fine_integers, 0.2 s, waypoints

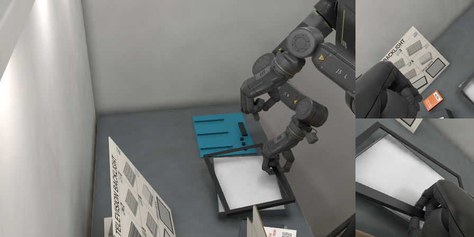R 308 111 841, -2 1 -100, 100 -9 -2, 0, tips 17 37 105, 20 48 107, 6 45 63, -10 43 56, -22 42 51. L 416 331 1162, 0 0 -100, -98 20 0, 0, tips 21 -44 80, 18 -48 125, 6 -43 74, -10 -40 66, -22 -39 60. Base. Camera 693 1589 1827, -6 -89 -46, -99 9 -5
30764,11104,84147,-23082,-21012,219,0,1703,3697,10519,1971,4831,10653,648,4451,6302,-1015,4260,5622,-2170,4169,5134,41608,33134,116164,19862,-24314,-17,0,2101,-4394,8026,1762,-4789,12461,631,-4330,7430,-1014,-4009,6612,-2226,-3880,5981,0,0,0

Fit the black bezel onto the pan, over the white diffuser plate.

30739,11299,84152,-23670,-20440,131,0,1890,4726,10056,2281,3748,9865,646,4456,6298,-1050,4213,5565,-2087,4039,5236,41599,33149,116166,19809,-24353,93,0,2091,-4465,7984,1754,-4813,12490,608,-4276,7464,-1022,-4026,6575,-2256,-3827,5960,-20,-3,0
